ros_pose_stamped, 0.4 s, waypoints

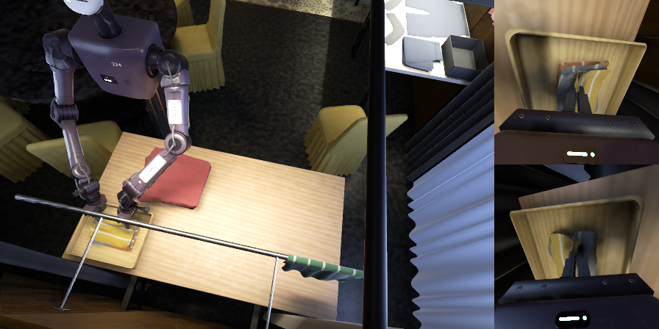R 592 -93 860, 44 3 -90, -90 1 -44, 4. L 594 53 859, 44 -11 -89, 90 -1 44, 4. Base. Camera 852 633 2265, -45 -5 -89, -19 98 4
right_pose: {position: {x: 0.5916, y: -0.0932, z: 0.8597}, orientation: {x: -0.687, y: 0.690, z: -0.148, w: 0.172}}
right_gripper: {position: 0.0040}
left_pose: {position: {x: 0.5940, y: 0.0532, z: 0.8593}, orientation: {x: 0.699, y: 0.676, z: 0.122, w: 0.198}}
left_gripper: {position: 0.0041}
base: {forward: 0.0000, left: 0.0000, turn_left: 0.000}

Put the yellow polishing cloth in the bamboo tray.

right_pose: {position: {x: 0.5900, y: -0.0932, z: 0.8621}, orientation: {x: -0.687, y: 0.690, z: -0.149, w: 0.170}}
right_gripper: {position: 0.0160}
left_pose: {position: {x: 0.5925, y: 0.0534, z: 0.8616}, orientation: {x: 0.699, y: 0.676, z: 0.124, w: 0.196}}
left_gripper: {position: 0.0161}
base: {forward: -0.0001, left: 0.0000, turn_left: 0.000}
